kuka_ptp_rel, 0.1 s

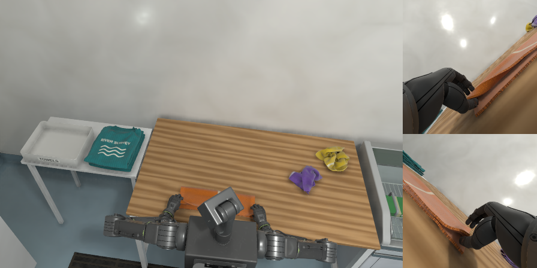R joints 26 64 -83 116 -66 -49 121, 446 -205 31, 66 21 -72, 69 21 69, 27, tips 12 18 105, 18 58 105, 4 58 105, -10 58 102, -23 60 92. L joints 32 63 -86 109 -70 -46 131, 470 202 26, 66 -21 -72, -69 22 -69, 16, tips 13 -27 104, 18 -56 105, 3 -56 105, -11 -52 102, -24 -53 92. Torso joints 740. Base. Camera -552 45 1651, 69 4 -72, 9 -100 3

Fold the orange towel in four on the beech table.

R: PTP_REL {A1 -0.27, A2 0.82, A3 -0.01, A4 1.05, A5 -0.03, A6 -0.29, A7 -0.16}
R: GRIP(27.4)
R: SET_thumb({thumb_x 0.5, thumb_y 2.3, thumb_z -0.1})
L: PTP_REL {A1 -0.41, A2 0.80, A3 -0.05, A4 1.04, A5 -0.18, A6 -0.41, A7 -0.13}
